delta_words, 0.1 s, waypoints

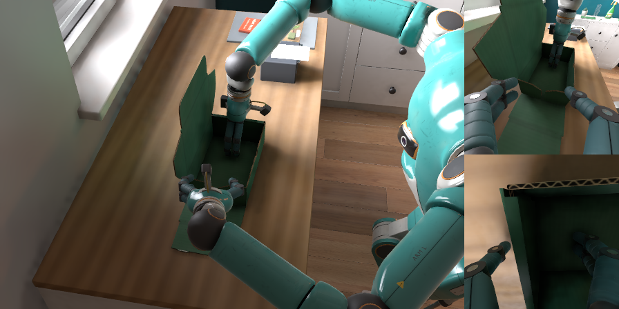R 3 931 998, -4 100 3, -23 2 -97, 99, tips 0 -59 146, 12 57 146, -12 58 147. L -55 824 735, -2 47 88, 100 0 2, 74, tips 0 46 145, 12 -45 146, -12 -46 146. Base. Camera 951, -1 71 71, 100 1 0

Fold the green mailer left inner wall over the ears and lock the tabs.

R down 10 away 1 tipaway 2 open 2t500500500i500505501m500500500 L left 2 down 4 near 2 tipnear 1 cw 3 tipleft 1 close 18t500492492i500513485m500514485 B501501500
